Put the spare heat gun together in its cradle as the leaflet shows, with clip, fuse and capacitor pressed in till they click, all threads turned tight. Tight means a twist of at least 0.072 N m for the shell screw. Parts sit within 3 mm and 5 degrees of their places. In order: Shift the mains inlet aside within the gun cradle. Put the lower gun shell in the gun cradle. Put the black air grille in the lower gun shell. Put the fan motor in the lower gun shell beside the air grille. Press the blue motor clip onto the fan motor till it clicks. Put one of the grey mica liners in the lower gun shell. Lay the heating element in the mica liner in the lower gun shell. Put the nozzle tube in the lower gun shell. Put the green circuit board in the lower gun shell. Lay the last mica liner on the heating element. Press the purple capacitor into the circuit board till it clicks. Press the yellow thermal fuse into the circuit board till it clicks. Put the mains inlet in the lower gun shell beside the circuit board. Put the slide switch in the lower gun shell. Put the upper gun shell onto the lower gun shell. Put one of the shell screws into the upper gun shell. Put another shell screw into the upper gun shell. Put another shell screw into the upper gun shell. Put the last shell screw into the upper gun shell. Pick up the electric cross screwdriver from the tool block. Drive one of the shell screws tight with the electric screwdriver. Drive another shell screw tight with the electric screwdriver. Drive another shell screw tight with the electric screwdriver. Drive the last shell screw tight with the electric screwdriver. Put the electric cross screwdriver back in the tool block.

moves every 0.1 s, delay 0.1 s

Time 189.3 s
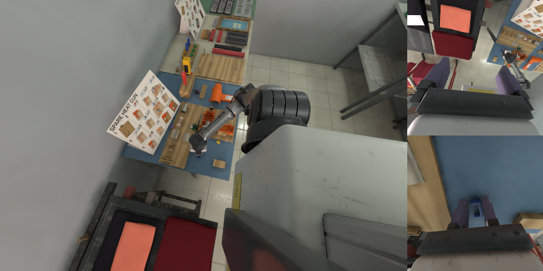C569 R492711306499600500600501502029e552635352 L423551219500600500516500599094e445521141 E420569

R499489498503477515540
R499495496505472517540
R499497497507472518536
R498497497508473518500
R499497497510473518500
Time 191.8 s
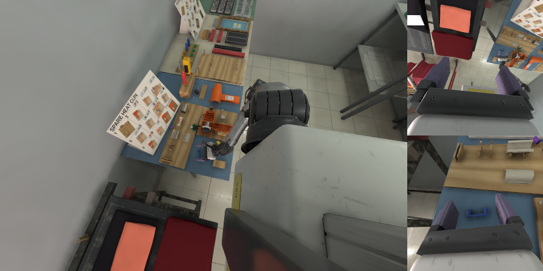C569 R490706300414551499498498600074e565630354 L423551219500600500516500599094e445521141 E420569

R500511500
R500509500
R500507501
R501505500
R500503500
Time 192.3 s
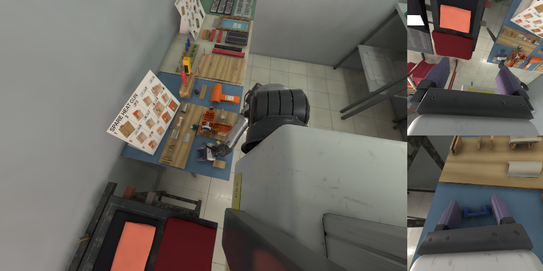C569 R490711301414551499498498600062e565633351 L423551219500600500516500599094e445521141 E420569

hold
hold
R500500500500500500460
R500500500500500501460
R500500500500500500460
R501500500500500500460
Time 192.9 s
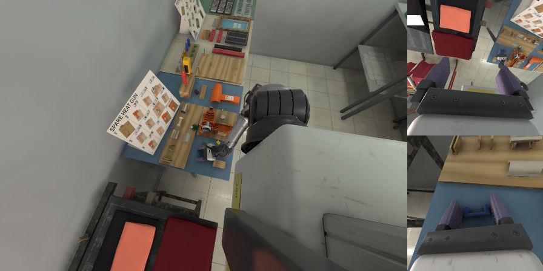C569 R490712300414551499498499600054e565633350 L423551219500600500516500599094e445521141 E420569

R500500501500500500460
R500500500500500500490
R500500500500500500490
R500500500500500500490
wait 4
R500487500
R500475500498501500500
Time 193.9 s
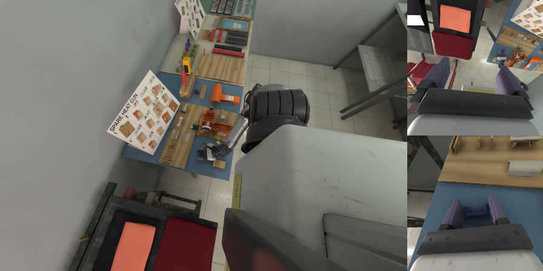C569 R490712301414551499498499600051e565633350 L423551219500600500516500599094e445521141 E420569

R499478502489508498500
R496487502479515496500
R495495501474518496500
R496499502473520496500
R496501503473521496500
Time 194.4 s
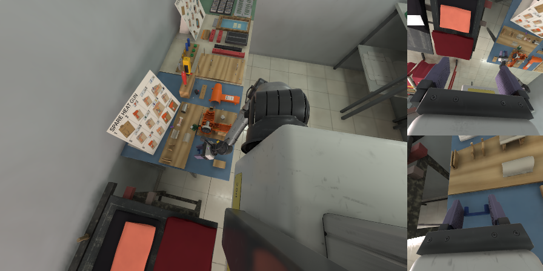C569 R489703301417555501517525595051e567629354 L423551219500600500516500599094e445521141 E420569

R496501502473521496500
R496501502474521496500
R496501503474522496500
R496501503475523496500
R496501502475523496500
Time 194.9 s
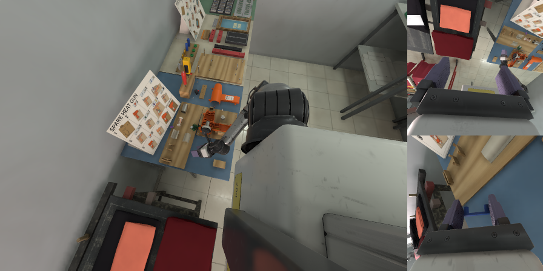C569 R487703303423563503553562558051e570630351 L423551219500600500516500599094e445521141 E420569

R496501502476523497500
R496502503476524497500
R496502502477525497500
R496502502478525497500
R496502502478525497500
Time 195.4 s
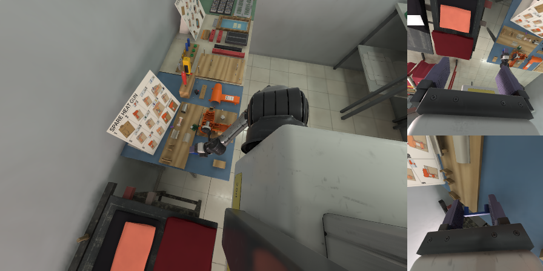C569 R484704304429570506570571496051e573633346 L423551219500600500516500599094e445521141 E420569

R496502503478526497500
R496502503479527498500
R496502502479527498500
R497503502480527498500e504509483
R496502503481528498500
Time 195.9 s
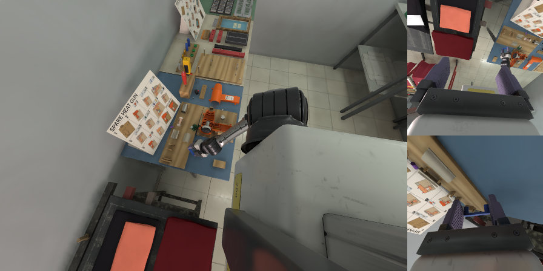C569 R482706305437577509556553436051e577638337 L423551219500600500516500599094e445521141 E420569

R496502503481528498500
R496503502481528499500
R496503503482529499500
R497503502484529499500
R497503502486527499500
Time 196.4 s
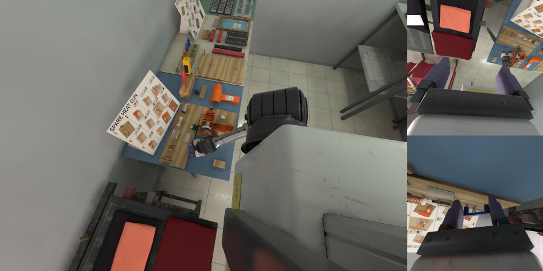C569 R480707307445583511512521403051e580644324 L423551219500600500516500599094e445521141 E420569

R497504502487523499500
R497506502491516500500
R499507501495509500500
R500507500498505500500
R500506500499502500500
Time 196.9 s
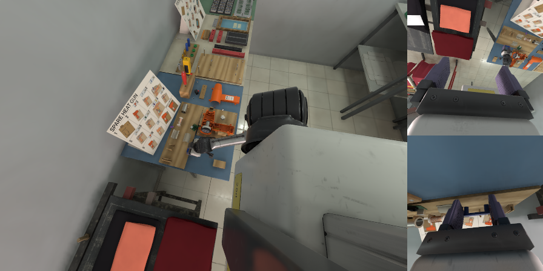C569 R479710307451586513476501403051e580649312 L423551219500600500516500599094e445521141 E420569

hold
hold
hold
hold
R500500500501500502500
R500501501502500503500
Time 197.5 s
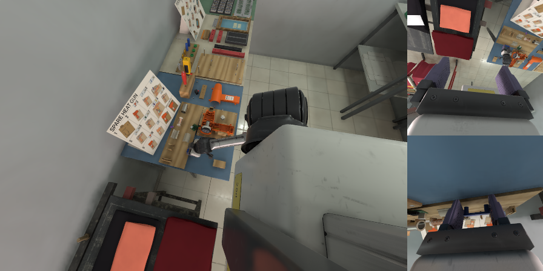C569 R479711307451586513474500403051e579649311 L423551219500600500516500599094e445521141 E420569

R500501500502500503500
R500501500502499503500
R500502500
R500503500501500502500
R499503500
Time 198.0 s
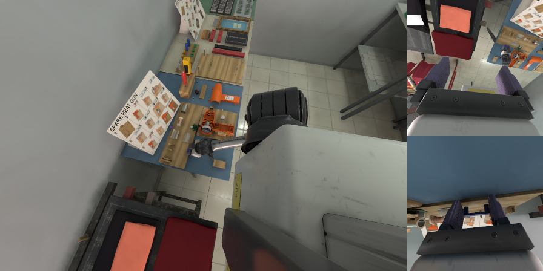C569 R479712308447584515475502403051e581649309 L423551219500600500516500599094e445521141 E420569

R500502500500500500500
hold
hold
hold
R500500500500500500510
R500500500500500500509
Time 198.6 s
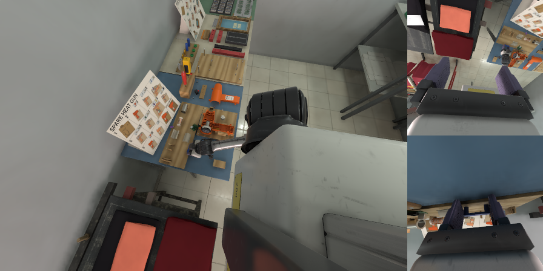C569 R479713308446583516475502403051e581649308 L423551219500600500516500599094e445521141 E420569

hold
hold
hold
hold
hold
hold
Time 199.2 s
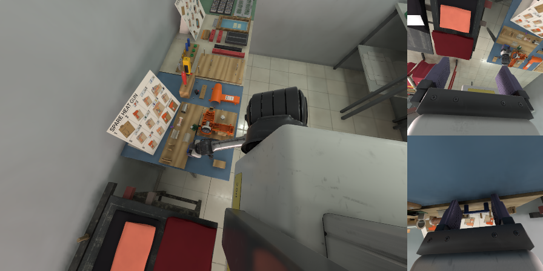C569 R479713307446583516475502403060e581649308 L423551219500600500516500599094e445521141 E420569

hold
R500490500
R500480500
R499473500499500496500
R498472500497500490514
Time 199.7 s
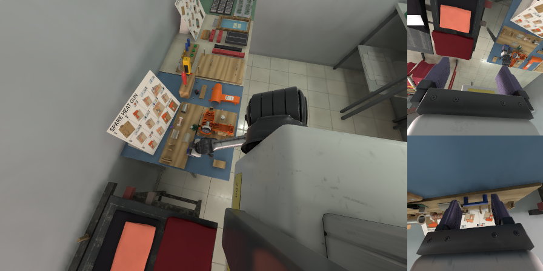C569 R479707307447583516475502403060e582648309 L423551219500600500516500599094e445521141 E420569

R496484501494501482500
R495498502492501474500
R494504501492500473500
R495503501493500476500
R498502500494500482500
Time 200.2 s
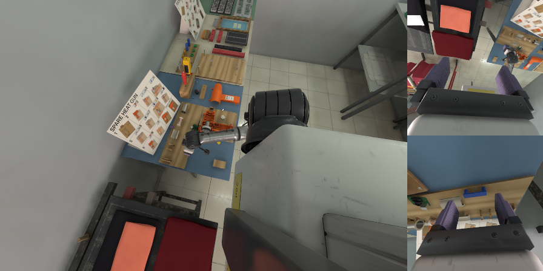C569 R476702308483598505475501403074e568652316 L423551219500600500516500599094e445521141 E420569

R499501500496500488500
R500501500498500493500
R499501500499500496500
hold
hold
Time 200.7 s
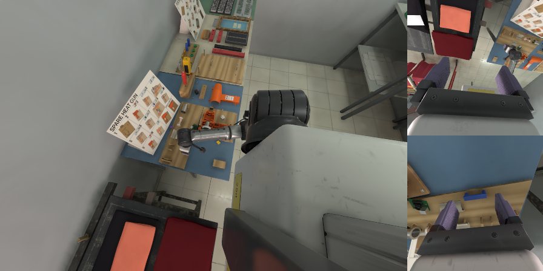C569 R476703308500600500475500403074e557655318 L423551219500600500516500599094e445521141 E420569

hold
R500508501500500500486
R500516501500501500500
R501517501
R500513500
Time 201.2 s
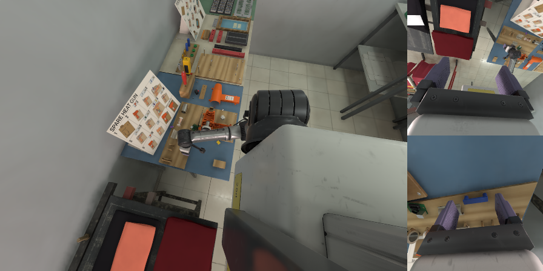C569 R476707308500600500474500403074e557655317 L423551219500600500516500599094e445521141 E420569

R500511500
R500510500
R500507500
R500504500
R500502500
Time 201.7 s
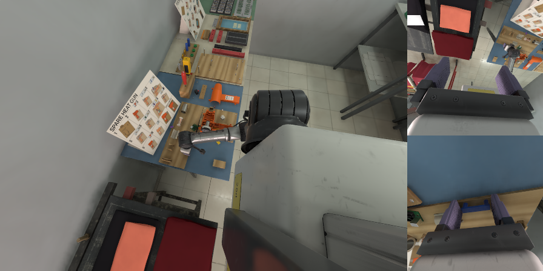C569 R476712308500600500474500403060e557655316 L423551219500600500516500599094e445521141 E420569

hold
hold
R500500500500500500460
R500500500500500500460
R500500500500500500460
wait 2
R500500500500500500460
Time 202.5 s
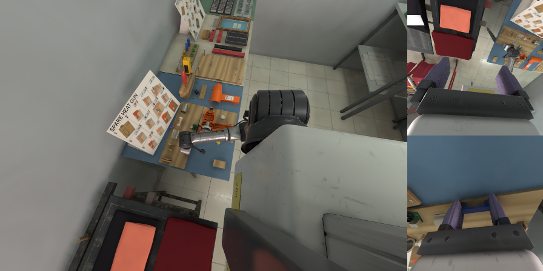C569 R476713308500600500474500403052e557655316 L423551219500600500516500599094e445521141 E420569

R500500500500500500490
R500500500500500500490
R500500500500500500490
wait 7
R500487500
R501475502500502500500
R508469511500511500500
R515468520500522500500
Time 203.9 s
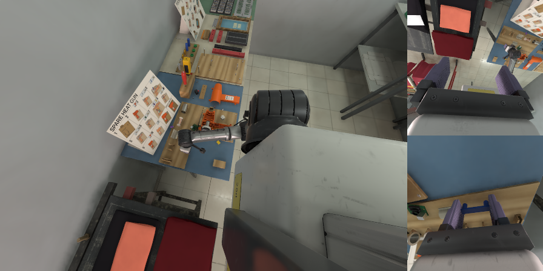C569 R476706309500600500471500404051e557655317 L423551219500600500516500599094e445521141 E420569

R521471526500529499500
R522475529500532499500
R522479531500534500500
R523483531500534500500
R524489531500533499500
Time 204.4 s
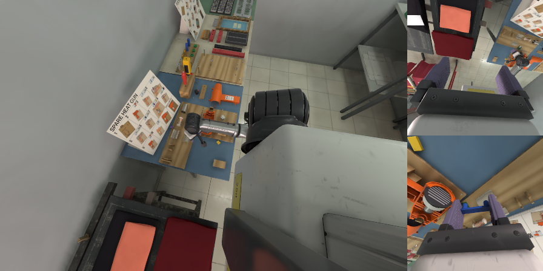C569 R487691324500600500424500435051e567654313 L423551219500600500516500599094e445521141 E420569

R523493531501533499500
R523497531501534500500e507501486
R522500530501534500500
R522503530500533500500
R520505528500530500500
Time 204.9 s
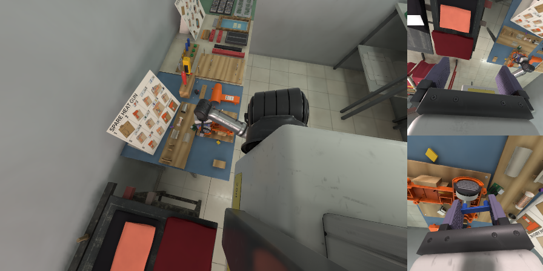C569 R500689341500600500400500493051e572654305 L423551219500600500516500599094e445521141 E420569

R515513520501522500500
R509520511501512500500
R503520504500505500500
R500515502
R499510501
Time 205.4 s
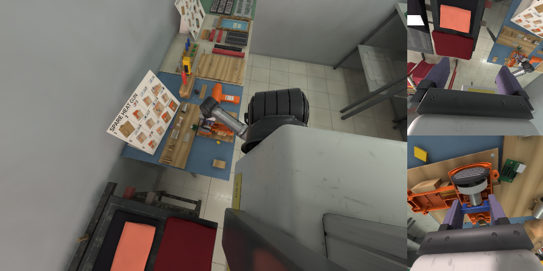C569 R505697349500600500402500522051e570655299 L423551219500600500516500599094e445521141 E420569

R500506500
R500503499
hold
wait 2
R500501500
R501503499499500499500
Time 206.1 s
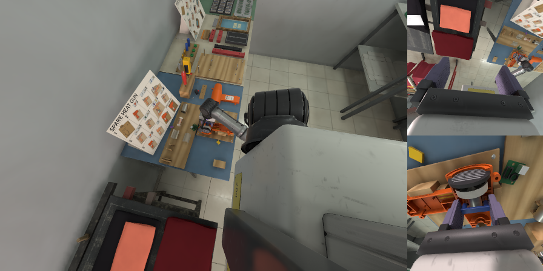C569 R505699349500600500402500522051e570655299 L423551219500600500516500599094e445521141 E420569

R501504499
R500504500
R500503500
R500503500
hold
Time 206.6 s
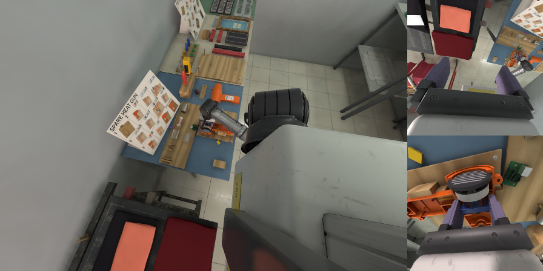C569 R506701349501600499402501522051e570655299 L423551219500600500516500599094e445521141 E420569

R500501500
hold
hold
R500503500
R500504500
R500506500
R500507500
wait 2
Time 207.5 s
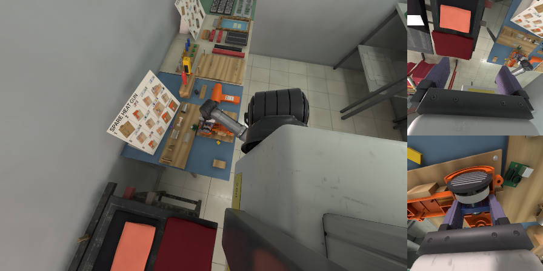C569 R505702349501600499402501522051e569655299 L423551219500600500516500599094e445521141 E420569

R501503500
R501501500
R500500500
hold
hold
R500499500
R500498500
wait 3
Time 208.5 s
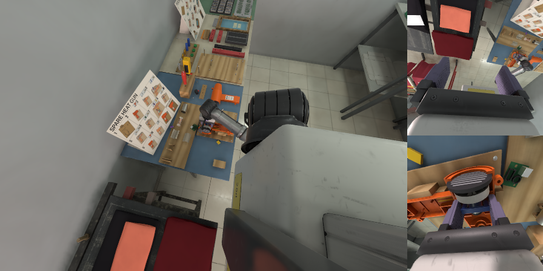C569 R506701349500600499402501522051e570655299 L423551219500600500516500599094e445521141 E420569

R500500500
R500501500500500500510
R500501500500500500507
hold
hold
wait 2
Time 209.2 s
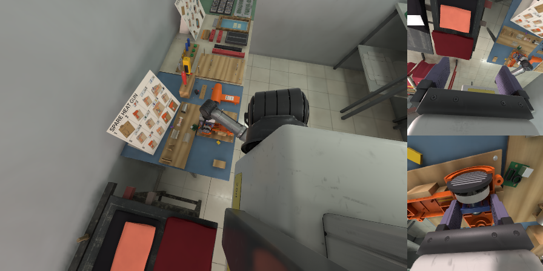C569 R506702349500600499402501522058e570655298 L423551219500600500516500599094e445521141 E420569

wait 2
R500490500
R500480500
R497472499
R491470497500500500506
R474482492
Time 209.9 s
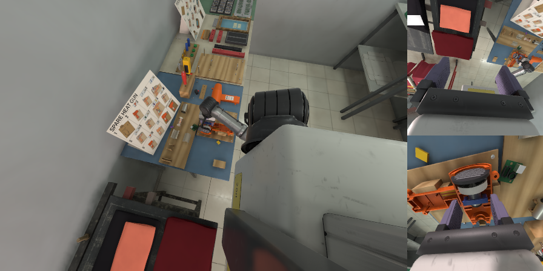C569 R505694348500600499402501522058e570655299 L423551219500600500516500599094e445521141 E420569

R459498487500501500500
R452507484e464508502
R451508484500501500500e463506502
R452509486
R452510485500501500500
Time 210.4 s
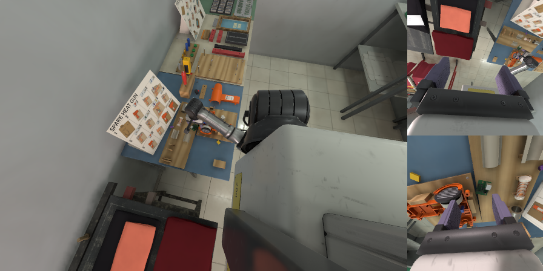C569 R485692342501600499403501523064e554659301 L423551219500600500516500599094e445521141 E420569

R453510484501501500500
R454510485501501500500
R460509487
R466508490500501501500
R476506493
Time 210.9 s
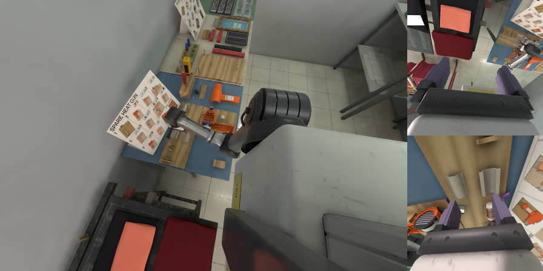C569 R460698334501600500403501525064e533660299 L423551219500600500516500599094e445521141 E420569

R485504495
R491502497
R495501498
hold
hold
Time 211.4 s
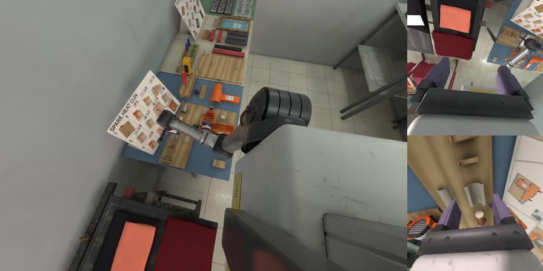C569 R452700331500600500403500526064e526659297 L423551219500600500516500599094e445521141 E420569

hold
R500508500500500500486
R501516500
R501516499
R501513500500499500500
